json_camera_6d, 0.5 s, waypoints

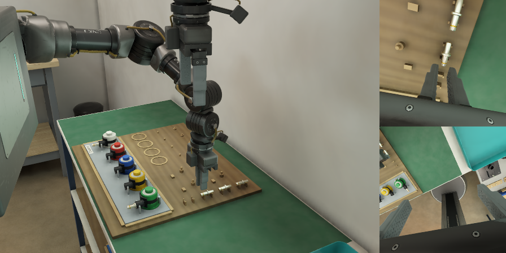R 4 -72 708, 1 91 42, 21 41 -89, 110. L 36 176 1166, 0 91 42, 44 37 -82, 16. Base. Camera 1539, -1 -91 -42
{"right": {"position": [0.004, -0.072, 0.708], "rotation": [0.979, -0.097, 0.181, 0.205, 0.407, -0.890], "gripper": 0.110}, "left": {"position": [0.036, 0.176, 1.166], "rotation": [0.898, -0.185, 0.400, 0.441, 0.374, -0.816], "gripper": 0.016}, "base": [0.000, 0.000, 0.000]}

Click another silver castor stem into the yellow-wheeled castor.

{"right": {"position": [0.003, -0.073, 0.707], "rotation": [0.979, -0.098, 0.181, 0.205, 0.408, -0.890], "gripper": 0.110}, "left": {"position": [0.043, 0.175, 1.170], "rotation": [0.897, -0.197, 0.395, 0.441, 0.373, -0.816], "gripper": 0.016}, "base": [0.000, 0.000, 0.000]}
